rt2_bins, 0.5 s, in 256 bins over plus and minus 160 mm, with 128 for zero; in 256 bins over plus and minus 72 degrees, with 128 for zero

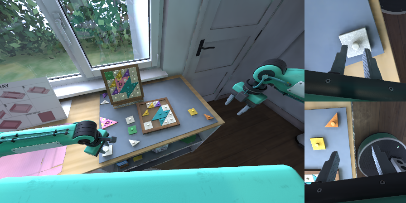R 432 -431 993, -1 0 -100, -92 -40 1, 60. L 316 251 812, 0 0 -100, -96 29 0, 28. Base. Head -2 49. Camera 132 -4 1402, 66 -3 -75, -4 -100 0

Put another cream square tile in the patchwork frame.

0 128 128 128 128 128 128 115 127 126 114 128 128 128 189 128 128 128 128 128
